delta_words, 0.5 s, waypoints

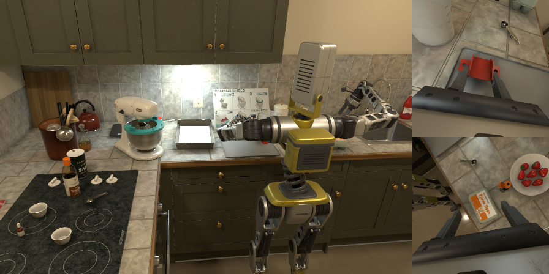R 842 622 1687, -43 90 11, 24 0 97, 90. L 369 819 1768, 76 64 13, 17 0 -99, 49. Base. Camera 842, 0 42 91, 100 -1 0

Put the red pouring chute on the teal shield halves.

R near 1 tipaway 0 L up 33 close 10 B500500500
